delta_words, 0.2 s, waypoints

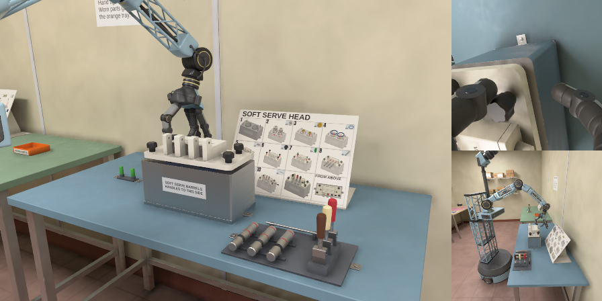R -173 293 1258, -26 93 -27, 66 37 66, 59, tips 0 -45 177, 30 125 156, 0 38 179, -30 124 157. Base. Camera 486, -1 26 96, 100 3 0

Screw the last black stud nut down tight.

R right 39 away 5 tipaway 0 close 6t500506499i500500500m500500500r500500500 B500500500
